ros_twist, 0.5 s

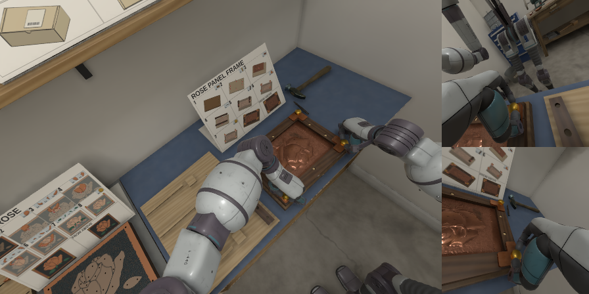R 525 -222 847, 5 -1 -100, 88 -47 5, 10, tips 24 36 133, 27 78 134, 9 55 79. L 485 106 847, -3 -4 -100, 88 47 -5, 10, tips 25 -37 133, 27 -78 135, 9 -56 78. Base. Camera 341 328 1607, 52 -16 -84, -52 -84 -16

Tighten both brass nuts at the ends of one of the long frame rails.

right_twist: {linear: {x: -0.006, y: 0.002, z: 0.000}, angular: {x: 0.00, y: 0.00, z: -1.00}}
right_gripper: {position: 0.011}
right_thumb: {thumb_x: -0.002, thumb_y: -0.016, thumb_z: 0.005}
right_index: {index_x: -0.001, index_y: 0.009, index_z: 0.003}
right_middle: {middle_x: 0.000, middle_y: 0.000, middle_z: -0.001}
left_twist: {linear: {x: -0.003, y: 0.003, z: 0.001}, angular: {x: 0.00, y: 0.00, z: -0.99}}
left_gripper: {position: 0.010}
left_thumb: {thumb_x: -0.001, thumb_y: 0.013, thumb_z: 0.004}
left_index: {index_x: -0.001, index_y: -0.010, index_z: 0.004}
left_middle: {middle_x: 0.000, middle_y: 0.000, middle_z: 0.000}
cmd_vel: {linear: {x: 0.000, y: 0.000}, angular: {z: 0.000}}
